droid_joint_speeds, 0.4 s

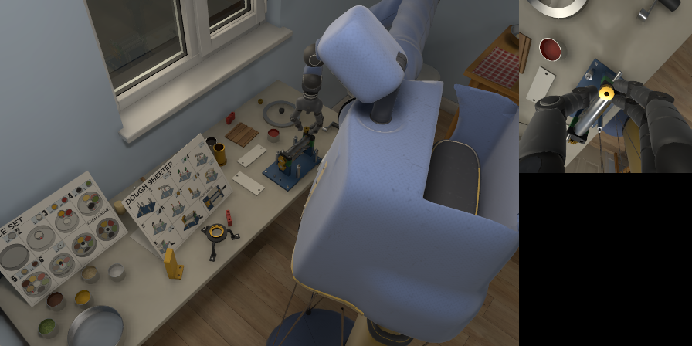R joints 59 98 -100 115 -50 -13 -88, 349 -688 160, 1 0 -100, -98 -19 -1, 25, tips 0 -25 177, 15 23 178, -15 23 178. Torso joints 910. Base. Camera 46 692 1523, 23 -60 -77, -93 -35 0

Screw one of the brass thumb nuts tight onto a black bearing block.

[-0.03, 0.00, 0.03, 0.01, 0.01, -0.01, -1.78, 0.83, 0.000, 0.000, 0.000, 0.000, 0.000, 0.000, 0.000, 0.000, 0.000, 0.001, 0.000, 0.000, 0.000]
